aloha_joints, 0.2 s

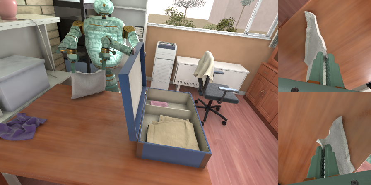R joints 69 8 -44 76 94 -138 -30, 587 -82 254, 22 2 -98, -79 -59 -19, 4. L joints 68 30 -62 117 105 -129 66, 455 96 245, 28 -10 -96, 79 59 17, 7. Torso joints 361. Base. Camera 1521 429 709, -85 -2 -52, -8 99 9
[1.195, 0.520, -1.077, 2.045, 1.841, -2.253, 1.151, 0.06, 1.205, 0.136, -0.775, 1.330, 1.632, -2.417, -0.524, 0.04, 0.361, 0.000, 0.000, 0.000]

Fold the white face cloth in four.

[1.202, 0.603, -1.009, 2.061, 1.905, -2.262, 0.953, 0.07, 1.249, 0.155, -0.853, 1.414, 1.753, -2.469, -0.229, 0.02, 0.360, 0.000, 0.000, 0.000]
